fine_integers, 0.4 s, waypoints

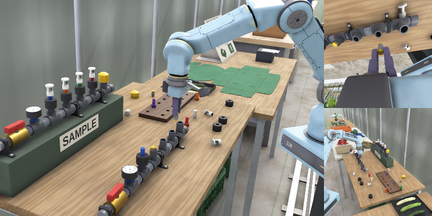R 645 -65 145, 0 -1 -100, -70 -71 1, 12. Base. Camera 1078 882 571, -35 -86 -37, -93 36 5
64484,-6512,14465,28998,-11925,0,1204,0,0,0

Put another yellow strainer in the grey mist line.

69989,-2086,13328,29029,-11932,46,934,-6,-5,0
